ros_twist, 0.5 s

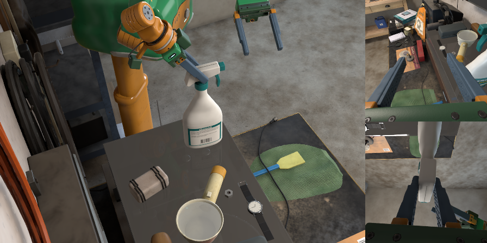R 304 -283 487, 46 33 -83, -59 81 0, 24. L 414 -139 483, 48 -78 -39, -85 -52 0, 75. Camera 608 -1029 1227, -29 60 -75, 92 38 -5

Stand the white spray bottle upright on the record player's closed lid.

right_twist: {linear: {x: -0.002, y: 0.000, z: -0.011}, angular: {x: 0.00, y: 0.00, z: 0.00}}
right_gripper: {position: 0.016}
left_twist: {linear: {x: -0.002, y: 0.000, z: 0.001}, angular: {x: 0.00, y: 0.00, z: 0.00}}
left_gripper: {position: 0.075}
